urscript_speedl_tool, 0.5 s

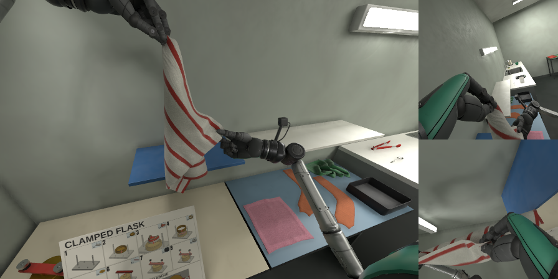R 30 195 400, -83 -50 -25, -52 50 69, 0, tips 15 41 124, 25 48 125, 6 49 126, -10 43 56, -22 42 51. L -96 -39 373, 64 76 2, -64 55 -53, 0, tips 13 -43 124, 23 -43 123, 6 -51 127, -10 -43 56, -22 -42 51. Base. Head -17 28. Camera 1537, 0 48 88, 100 0 0

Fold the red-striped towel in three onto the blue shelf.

speedl(in_tool([0.195, -0.084, 0.029, -0.49, -0.57, -0.66]), a=5) # right
rq_move(255) # right
set_thumb([0.000, 0.000, 0.000]) # right
set_index([0.000, 0.000, 0.000]) # right
set_middle([0.000, 0.000, 0.000]) # right
set_ring([0.000, 0.000, 0.000]) # right
set_little([0.000, 0.000, 0.000]) # right
speedl(in_tool([-0.036, 0.043, -0.085, 0.71, 0.14, -0.99]), a=5) # left
rq_move(255) # left
set_thumb([0.000, 0.000, 0.000]) # left
set_index([0.000, 0.000, 0.000]) # left
set_middle([0.000, 0.000, 0.000]) # left
set_ring([0.000, 0.000, 0.000]) # left
set_little([0.000, 0.000, 0.000]) # left
set_base([0.000, 0.000, 0.000])
set_head([0.00, 0.00])
